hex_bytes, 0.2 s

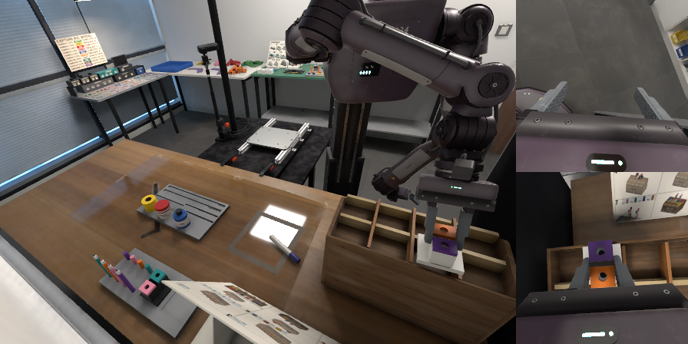R 320 413 288, -16 86 -48, -87 11 48, 36. L 623 853 833, 68 72 14, 54 -36 -77, 110. Base. Camera 1576, -6 60 80, 100 10 0

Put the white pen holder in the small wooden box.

7D9809835800800800C43800800800800800800000800800800
